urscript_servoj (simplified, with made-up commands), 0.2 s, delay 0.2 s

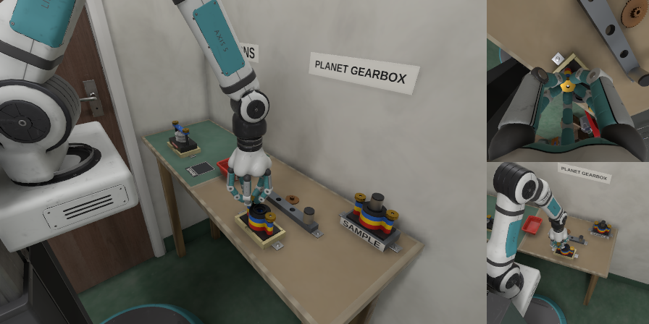R joints 15 23 131 0 26 83, 430 -99 82, 0 0 -100, -14 -99 0, 21, tips 0 -18 145, 18 -6 145, 11 15 145, -11 15 145, -17 -6 145. Torso joints 706. Base. Camera 106 -549 511, 49 72 -50, 82 -57 -2
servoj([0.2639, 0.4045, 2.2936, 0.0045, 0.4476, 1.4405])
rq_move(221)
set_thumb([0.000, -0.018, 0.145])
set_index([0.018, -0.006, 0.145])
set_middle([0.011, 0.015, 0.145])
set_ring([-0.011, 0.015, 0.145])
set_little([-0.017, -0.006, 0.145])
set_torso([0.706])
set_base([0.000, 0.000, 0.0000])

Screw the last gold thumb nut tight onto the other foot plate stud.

servoj([0.2622, 0.4029, 2.2914, -0.0071, 0.4540, 2.3256])
rq_move(245)
set_thumb([0.000, -0.010, 0.142])
set_index([0.007, -0.001, 0.139])
set_middle([0.003, 0.004, 0.138])
set_ring([-0.004, 0.004, 0.139])
set_little([-0.006, -0.001, 0.138])
